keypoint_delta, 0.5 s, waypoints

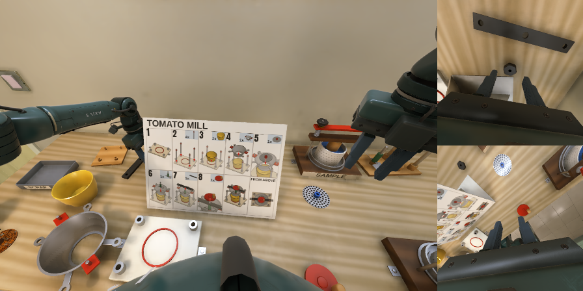R 259 228 199, 0 100 1, 82 0 -57, 35. L -267 478 474, 17 98 -5, 30 0 95, 54. Base. Head 5 42. Camera 546, 0 67 74, 100 0 0

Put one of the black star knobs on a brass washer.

R500500500 L510548497498500500498500500 B500500500 E499500
